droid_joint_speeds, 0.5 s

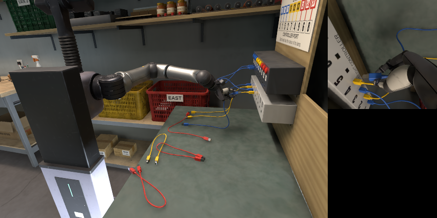R joints 94 16 -87 97 134 -61 116, 325 -695 194, 49 -87 -5, 5 8 -100, 1, tips 8 29 104, 15 48 106, 6 38 52, -9 36 47. Torso joints 734. Base. Camera -651 -598 521, 89 26 -39, 25 -97 -7

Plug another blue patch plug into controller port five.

[-0.07, 0.24, 0.05, -0.44, -0.04, 0.15, 0.15, 1.00, -0.002, -0.014, 0.005, -0.003, 0.012, 0.007, 0.000, 0.000, 0.006, 0.000, -0.001, 0.005, 0.011, 0.000, 0.000, 0.000]
